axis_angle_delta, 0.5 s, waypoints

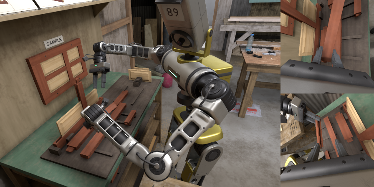R 428 -228 1104, 20 55 -81, 69 -67 -28, 50. L 487 -57 1003, 12 -68 -72, -54 57 -63, 29. Base. Camera 423 644 1548, -21 -83 -51, -96 27 -5

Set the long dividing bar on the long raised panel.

right position: 3.6 6.4 0.4; rotation: 0.33 0.85 -0.42 16.4
left position: 1.4 -3.7 5.5; rotation: -0.68 -0.67 -0.28 21.6; gripper: 2.0
base: 0.0 0.0 0.0
